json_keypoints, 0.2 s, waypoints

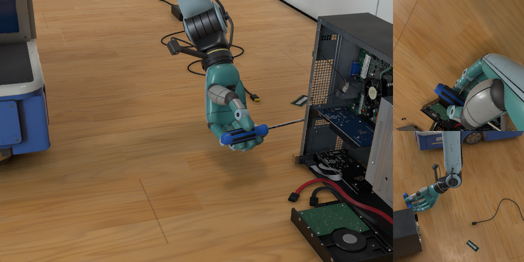R 466 617 90, 99 15 -8, -7 -10 -99, 18, tips 19 38 148, 26 75 149, 4 73 149, -15 72 144, -33 70 130. Camera 1283 236 573, -83 29 -47, 32 95 3
{"arm": {"points": [347.3, 599.9, 100.0, 466.9, 619.3, 109.0, 464.3, 615.7, 71.1], "thumb": [18.5, 38.1, 147.7], "index": [25.8, 74.7, 149.3], "middle": [4.3, 73.4, 149.3], "ring": [-15.4, 71.7, 144.1], "little": [-32.6, 70.2, 129.9]}}

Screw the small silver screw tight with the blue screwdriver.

{"arm": {"points": [345.8, 601.0, 94.9, 464.6, 620.3, 102.8, 464.1, 618.2, 79.4], "thumb": [18.2, 54.3, 142.7], "index": [25.3, 65.3, 146.4], "middle": [4.9, 68.2, 147.3], "ring": [-14.7, 69.7, 144.0]}}
